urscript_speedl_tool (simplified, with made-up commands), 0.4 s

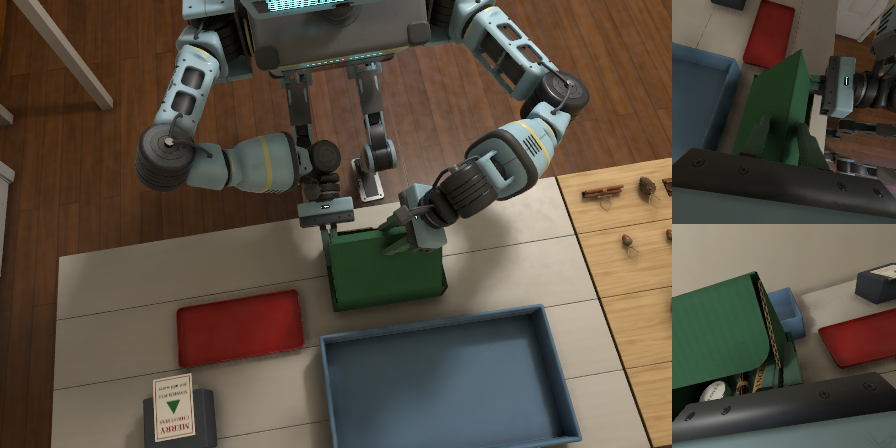R -45 993 309, 12 29 -95, -99 3 -12, 3. L 64 912 324, -57 82 -9, -16 1 99, 37. Base. Camera 1104, -4 93 36, 100 4 0

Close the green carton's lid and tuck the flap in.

right: speedl(in_tool([-0.001, 0.001, -0.001, -0.02, 0.01, -0.01]), a=5)
right: rq_move(209)
left: speedl(in_tool([0.000, 0.000, 0.000, 0.00, 0.00, 0.00]), a=5)
left: rq_move(173)
set_base([0.000, 0.000, 0.000])
